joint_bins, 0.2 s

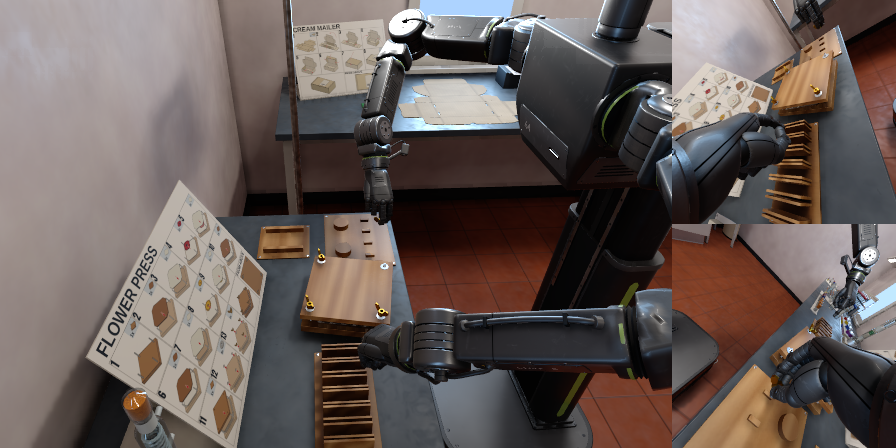R joints 87 49 -122 112 104 -29 -46, 393 -111 105, 0 -1 -100, -4 100 -1, 5, tips 13 29 105, 20 45 105, 6 48 106, -8 36 48, -18 35 43. L joints 91 74 -121 102 115 -30 -51, 455 309 123, 0 0 -100, -54 84 0, 0, tips 28 -66 79, 24 -93 101, 4 -33 54, -8 -32 50, -18 -31 46. Torso joints 763. Base. Camera 564 719 736, -6 -79 -61, -100 7 0

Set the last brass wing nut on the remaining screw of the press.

129 99 126 118 115 137 158 0 128 130 127 128 128 128 128 128 127 128 128 128 128 128 128 128 128 128 128 128 128 128 0 128 128 128 128 128 128 128 128 128 128 128 128 128 128 128 128 128 128 128
